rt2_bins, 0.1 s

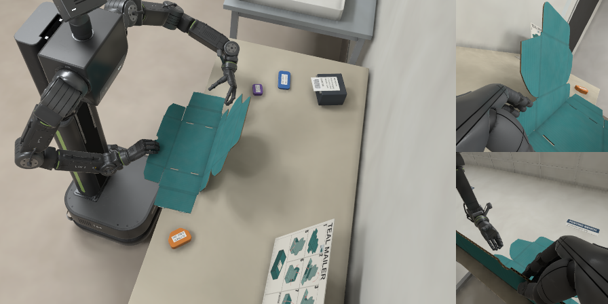R 279 -33 814, 67 60 -44, 35 26 90, 2, tips 15 31 104, 18 46 106, 3 45 104, -10 43 101, -22 42 91. L 446 239 896, -39 -80 -46, -89 45 -2, 81, tips 12 10 103, 18 -87 105, 4 -89 106, -10 -87 102, -23 -87 87. Base. Camera 795 -928 2373, -13 52 -84, 95 32 6

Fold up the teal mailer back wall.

0 131 128 128 125 130 127 222 128 123 128 128 133 128 128 132 128 128 132 128 128 133 128 125 124 128 135 119 120 1 128 128 128 128 128 128 128 128 128 128 128 128 128 128 128 128 128 128
